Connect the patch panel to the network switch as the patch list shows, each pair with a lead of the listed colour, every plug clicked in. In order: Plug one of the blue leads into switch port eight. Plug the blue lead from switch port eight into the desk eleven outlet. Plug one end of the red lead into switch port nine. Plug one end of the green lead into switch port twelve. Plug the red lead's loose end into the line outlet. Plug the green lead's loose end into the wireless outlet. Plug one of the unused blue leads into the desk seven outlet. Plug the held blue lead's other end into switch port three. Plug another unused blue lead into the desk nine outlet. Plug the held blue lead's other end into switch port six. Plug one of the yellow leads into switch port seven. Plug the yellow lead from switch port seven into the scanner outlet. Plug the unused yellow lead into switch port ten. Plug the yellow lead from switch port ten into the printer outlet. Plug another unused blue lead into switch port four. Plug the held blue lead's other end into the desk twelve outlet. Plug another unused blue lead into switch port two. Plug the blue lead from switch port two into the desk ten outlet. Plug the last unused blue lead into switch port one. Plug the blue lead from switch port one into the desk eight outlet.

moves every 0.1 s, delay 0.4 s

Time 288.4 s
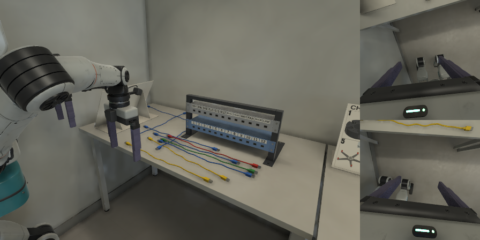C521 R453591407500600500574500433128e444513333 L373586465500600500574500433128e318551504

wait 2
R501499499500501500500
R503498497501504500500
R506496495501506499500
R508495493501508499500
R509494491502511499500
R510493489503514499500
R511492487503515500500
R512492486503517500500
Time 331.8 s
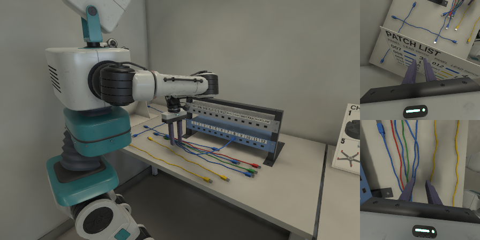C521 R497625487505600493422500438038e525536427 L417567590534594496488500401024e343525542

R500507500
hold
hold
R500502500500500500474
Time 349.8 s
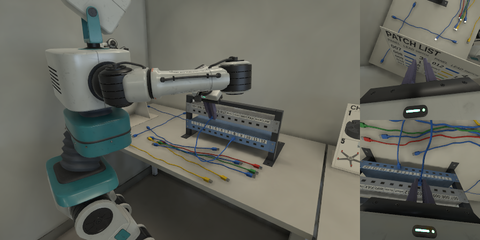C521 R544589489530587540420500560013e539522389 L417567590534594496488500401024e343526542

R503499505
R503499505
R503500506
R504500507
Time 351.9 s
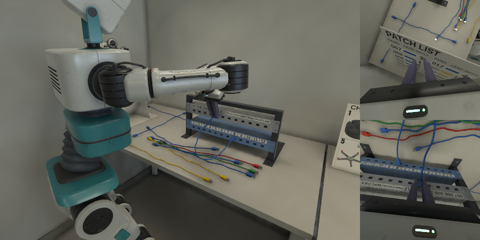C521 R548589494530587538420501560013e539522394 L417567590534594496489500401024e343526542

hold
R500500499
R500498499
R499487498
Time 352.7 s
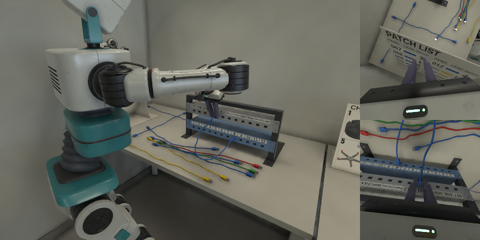C521 R548589494530587540420500560020e539522393 L417567590534594496488500401024e343526542

R528520463500530500500e501505490
R528528467499531500500e501508499
R526527470499531500500e501510504
R524527471500532500500e500509509
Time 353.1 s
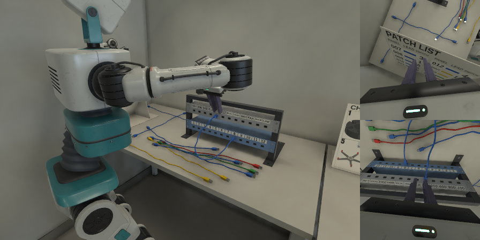C521 R551580485536586536429500571020e539518386 L417567590534594496488500401024e343526542

R524528471500532500508e500511509
R524527471499531500500
R524528470500531500500
R524532468500529499500
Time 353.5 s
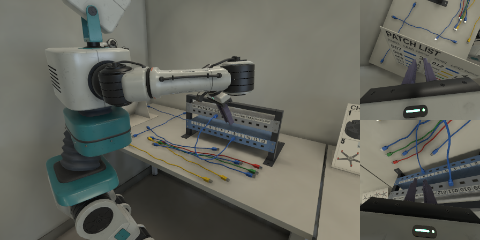C521 R562590470547587516468500595020e539522385 L417567590534594496488500401024e343525542

R524532470500525499500
R518528478500517500500
R510522487500509500500
R504512494
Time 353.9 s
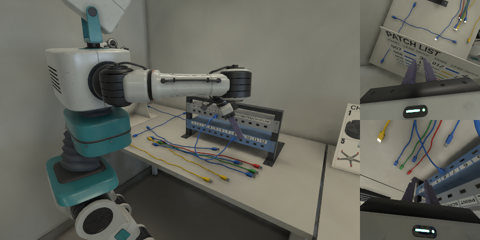C521 R573602456549587492517500599028e539528388 L417567590534594496489500401024e343525542

R502504499
R501501500500500500500
hold
hold
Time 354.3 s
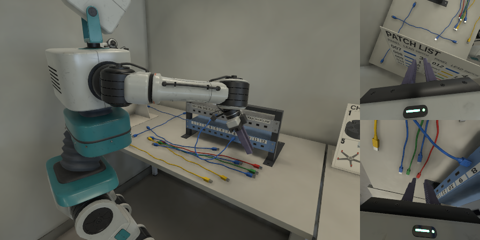C521 R581615446545587479543500590028e539534390 L417567590534594496488500401024e343525542

hold
R504507498500502500503
R508515495500504500500
R510522493500505500500
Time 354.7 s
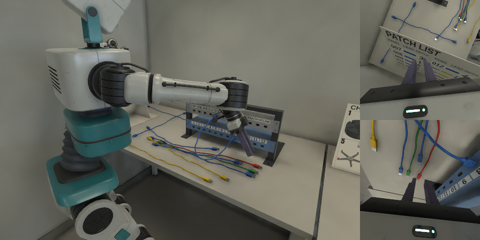C521 R582616446545587478544500590028e539535390 L417567590534594496489500401024e343525542

R511525493500505500495
R509523494
R505518497
R502510499500500499500
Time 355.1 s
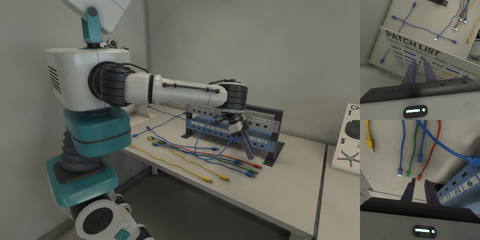C521 R584620445544587476547500588031e538537391 L417567590534594496489500401024e343525542

hold
hold
R500500499500500500474
hold
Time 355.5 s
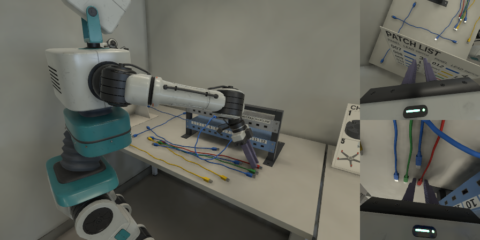C521 R587630442543587475550500586026e537542393 L417567590534594496488500401024e343525542

hold
hold
hold
hold
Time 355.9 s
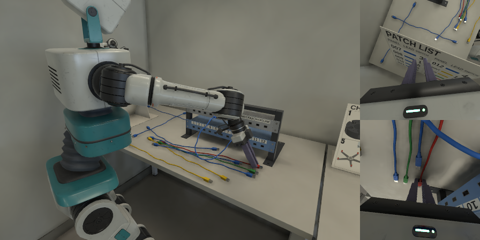C521 R587630442543586474551500586013e537542394 L417567590534594496488500401024e343525542

R500485501
R499468502500499500500
R498458504500490500500e506474485
R497457506500480501500
R495463509500473501500
R492471511500468500500
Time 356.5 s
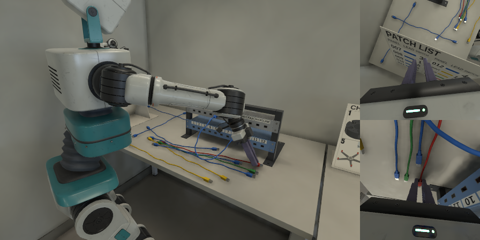C521 R587625443544586475550500586013e537541393 L417567590534594496488500401024e343526542

R489479513500466500500
R485485514500466501500
R481492516500466501500
R479497518500466500500
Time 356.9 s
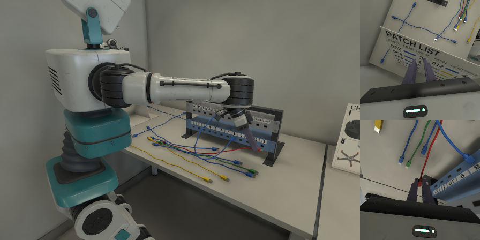C521 R585608446549587490519500598013e539531383 L417567590534594496489500401024e343526542

R478501519500465500500e497498482
R478506519500466500500e498498488
R483517521500468500500
R490527522500473501500
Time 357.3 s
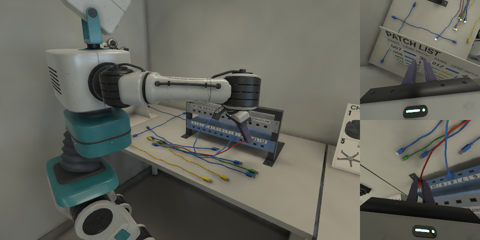C521 R578602452547587516467500594013e538527370 L417567590534594496488500401024e343526542

R501525522501484501500
R509518519
R507509512500499500500
R503502504
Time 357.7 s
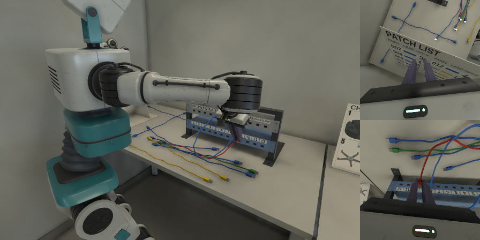C521 R570607461534587537426501567013e537527365 L417567590534594496488500401024e343526542

hold
hold
R500500500
hold
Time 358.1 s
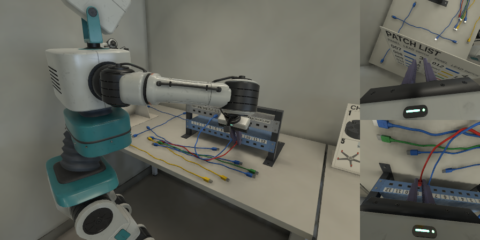C521 R572614468530587540420500560013e538531371 L417567590534594496489500401024e343526542

hold
R501500501
R503500502
R504500503
R503500504
R503500504
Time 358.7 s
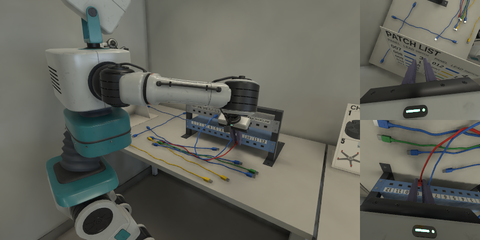C521 R572614468530587540420500560013e538531371 L417567590534594496488500401024e343526542

R504500504
R504500505
R504499505
R504500506
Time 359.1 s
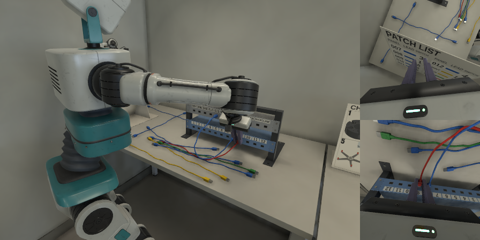C521 R574614470530587540420500560013e539531373 L417567590534594496489500401024e343526542

R505500506
R505500507
R506500507
R505500507
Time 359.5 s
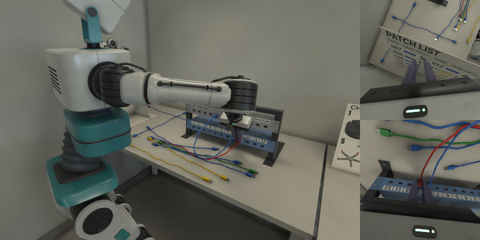C521 R575614471529587540420500560013e539532375 L417567590534594496488500401024e343526542

R505500507
R506500508
R507500509
R501501501500500500500
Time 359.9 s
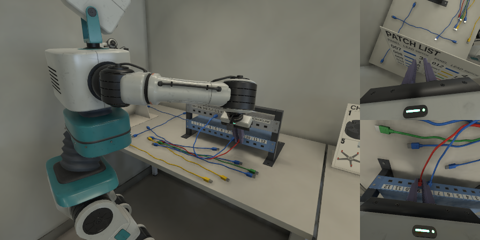C521 R576614472529587539420500560013e539532376 L417567590534594496488500401024e343526542

R501501501501500499500
hold
hold
hold
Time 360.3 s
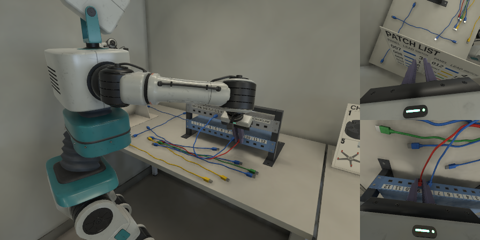C521 R576614472529588539420500560013e539532377 L416566590534594496488500401024e343526542

hold
R501500502501500499500
R500500501501500499514
R500500501501500500507
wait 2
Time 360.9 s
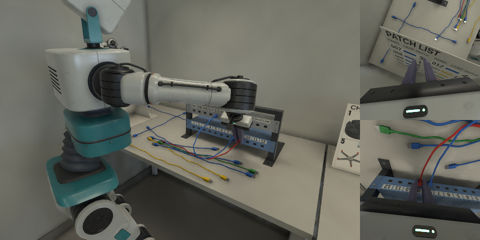C521 R576614472529587539420500560013e539532376 L417567590534594496489500401024e343526542

R500500500
hold
R500497499
R498486497
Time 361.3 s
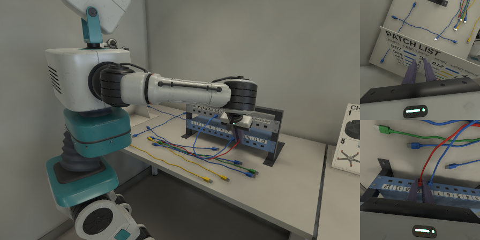C521 R576614472530587540420500560017e539532376 L417567590534594496489500401024e343526542

R497474494500502500500
R497473486500514500500
R497480479500526500500
R500492475500532500500
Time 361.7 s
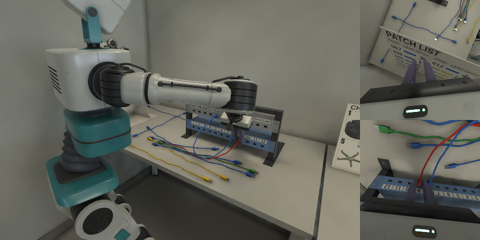C521 R576614472530587540420500560020e539532376 L417567590534594496489500401024e343526542

R503503475500533500500e501499507
R504510477499534500500e502500516
R505510480499534500500
R504511480500534500500
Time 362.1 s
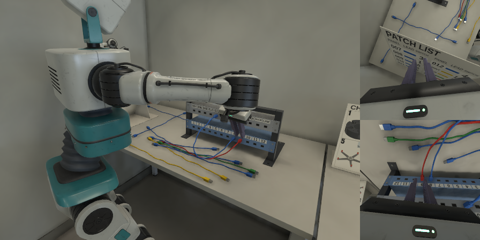C521 R574603466537587533434500575020e539528371 L417567590534594496488500401024e343526542

R503511479500534500503
R502511479500534500500
R501512479500534500500
R499512478499533500500
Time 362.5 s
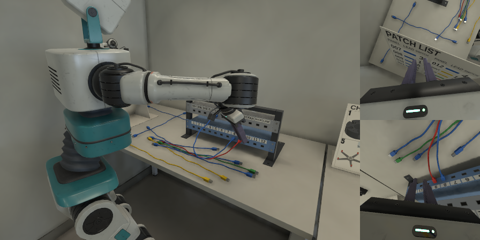C521 R576606456549587510479500598020e539528376 L417567590534594496489500401024e343526542

R497512478499530500500
R496510480500524500500
R496507483500518500500
R498504490500509500500
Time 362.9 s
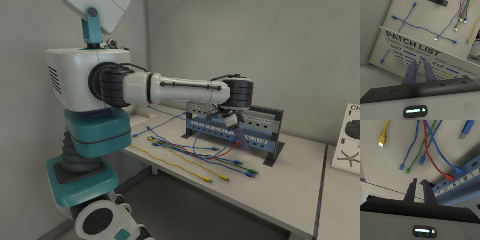C521 R577611447547587485531499595023e539533385 L417567590534594496489500401024e343526542

R499502498
hold
R500500500500500500500
hold
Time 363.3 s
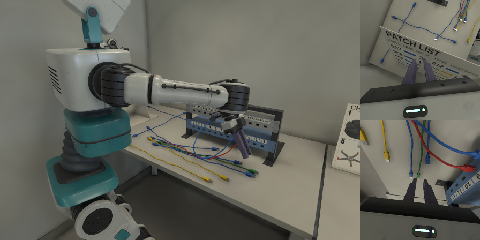C521 R575615438538587468564500576023e539536388 L417567590534594496488500401024e343526542

hold
R504505497500499500503
R508511494500498500500e500500496
R510516492500497500500
R511518492500496500495
R508518494
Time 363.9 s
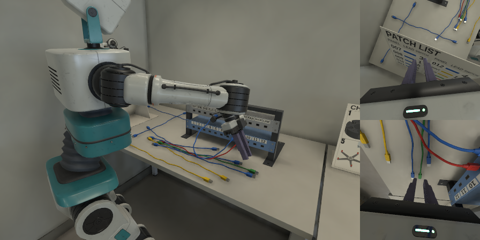C521 R575616437537587467566500575023e539537388 L417567590534594496489500401024e343526542

R503514497
R500508500500500499505
hold
R500500500500500500500
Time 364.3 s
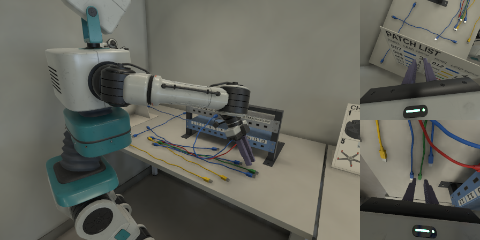C521 R579622434539587469563500578026e539538386 L417567590534594496488500401024e343526542

hold
hold
hold
hold
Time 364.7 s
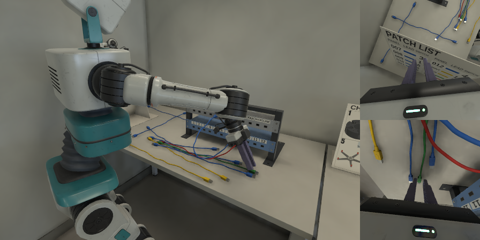C521 R580626433539587469562500578021e538540386 L417567590534594496488500401024e343526542

R501502500
R501504500
R500505500
R499504500
R499504500
R500504500
R500504500
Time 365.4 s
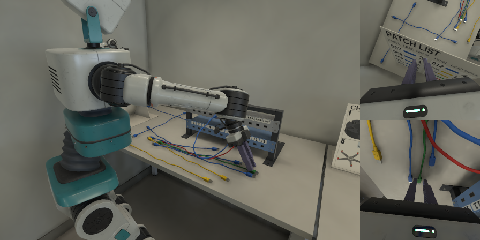C521 R580627433539587469563500578021e538540386 L417567590534594496489500401024e343526542

R500503500
R500502500
hold
hold
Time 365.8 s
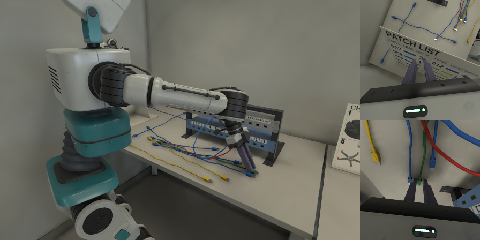C521 R580629433539587469562500578021e538541387 L417567590534594496488500401024e343526542

hold
hold
R500500500500500500479
hold
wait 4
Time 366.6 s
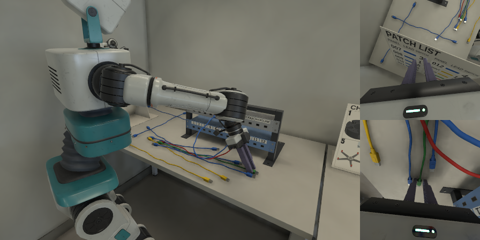C521 R580630433539587469562500578021e538542387 L417567590534594496488500401024e343526542

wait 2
R501486502
R502471503500498500500
R504463505500492500500
R506463506500484500500
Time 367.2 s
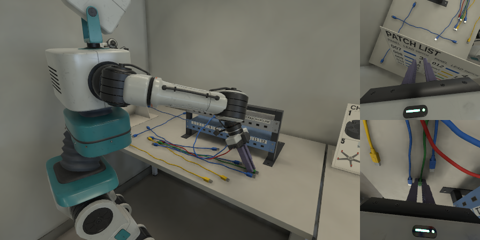C521 R580630433539587469562500578013e538542387 L417567590534594496488500401024e343526542

R506470507500475500500
R505478507500470500500
R505483507500468500500e498485470
R506485508500467500500
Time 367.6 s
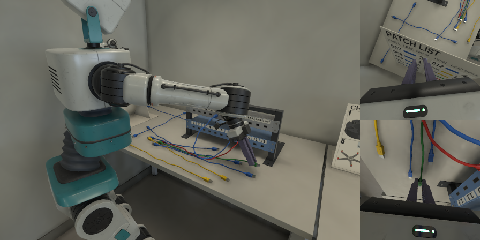C521 R581619435541587471558500582013e539537384 L417567590534594496488500401024e343526542

R505487509500467501500
R506488510500468501500
R508490511500468500500
R509494512500467500500
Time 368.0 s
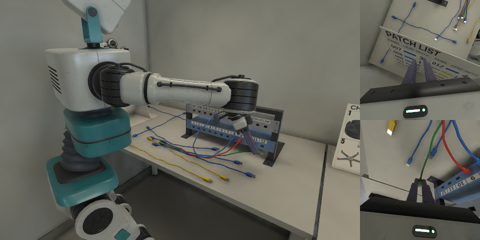C521 R583608438550586491518500598013e539530372 L417567590534594496488500401024e343526542

R510500513500467500500
R510506513500468500500
R507517510500471500500
R505525508500475500500e501508504
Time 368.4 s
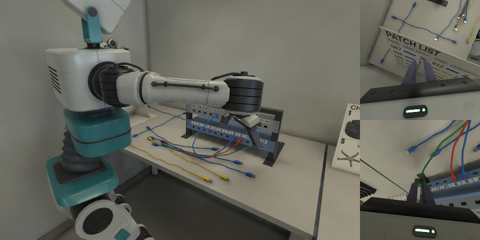C521 R586603442547587515469500595013e536527361 L417567590534594496488500401024e343526542

R507524510500485499500e503507511
R509517512e505506517
R506509509
R503502504500500500500
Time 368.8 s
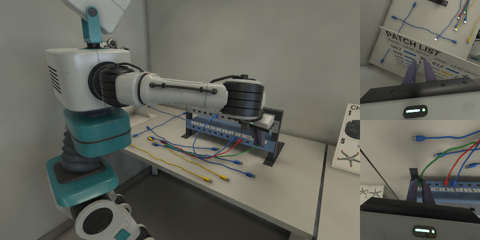C521 R590606447535587535429500570013e535529358 L417567590534594496489500401024e343526542

R501500500
hold
hold
hold
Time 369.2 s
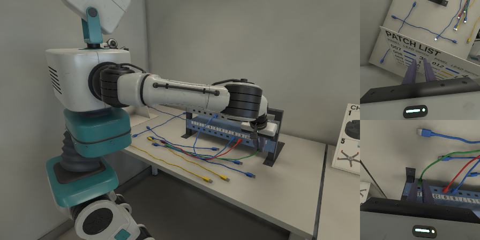C521 R593614452530587540420500560013e537532363 L417567590534594496489500401024e343526542

hold
hold
R501500502
R503500504
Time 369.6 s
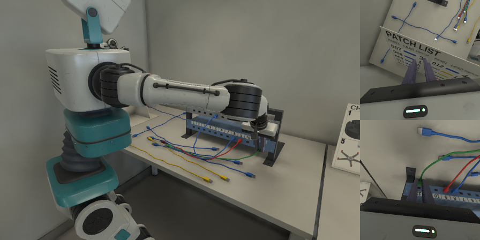C521 R593614452530587540420500560013e537532364 L417567590534594496489500401024e343526542

R503500505
R503500504
R503500504
R504500504
R504500505
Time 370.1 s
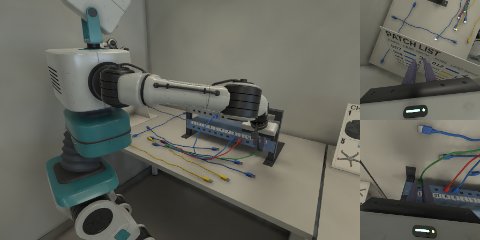C521 R594614453530587540420500560013e537532365 L417567590534594496489500401024e343526542

R503500505
R504500506
R504500506
R505500506
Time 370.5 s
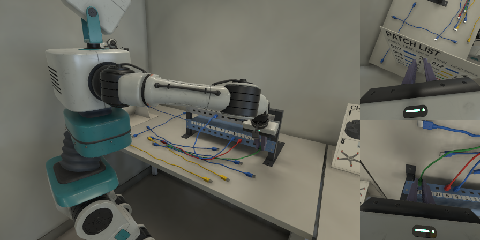C521 R595614455530587540420500560013e538532367 L417567590534594496488500401024e343526542

R505500507
R506500508
R506500507
R505500507
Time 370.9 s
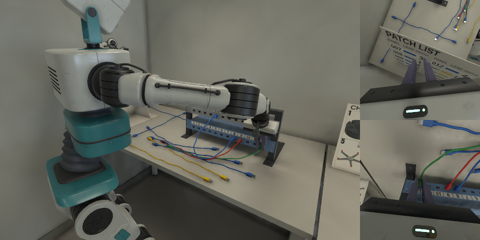C521 R596614456529587539420500560013e538533369 L417567590534594496488500401024e343526542

R506500508
R507500510
R501501501501500499500
hold
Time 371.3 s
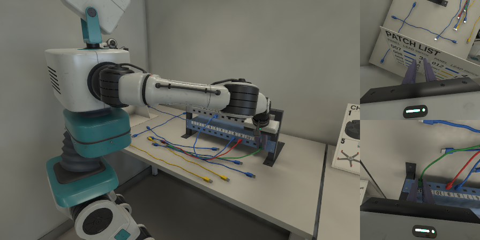C521 R597614457529588539420500560013e538533371 L416566590534594496488500401024e343526542

hold
hold
hold
hold
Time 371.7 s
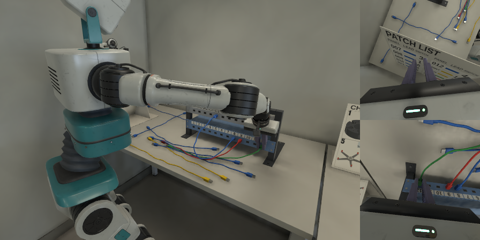C521 R597614457529587539420500560013e538533371 L417567590534594496489500401024e343526542

R501500501501500499500
R500500500501500499514
R500500500501500499507
hold
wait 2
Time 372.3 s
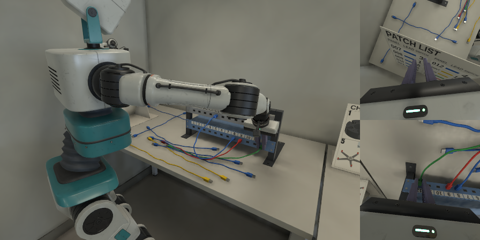C521 R597614457530587539420500560013e538533370 L417567590534594496489500401024e343526542

hold
R500498500
R498486498
R493472496500499500500
